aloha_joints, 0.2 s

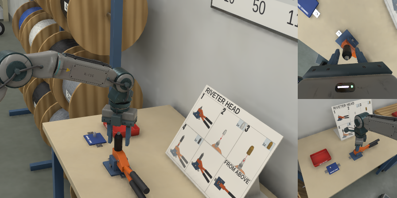R joints 0 47 -15 64 11 70 132, 699 -83 960, 0 0 -100, 57 -82 0, 50. Torso joints 487. Camera -161 -1103 1703, 64 66 -40, 73 -68 6
[-0.001, 0.826, -0.254, 1.113, 0.200, 1.223, 2.298, 0.45, 0.487]

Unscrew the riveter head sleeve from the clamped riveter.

[-0.002, 0.833, -0.254, 1.127, 0.202, 1.201, 2.295, 0.45, 0.487]
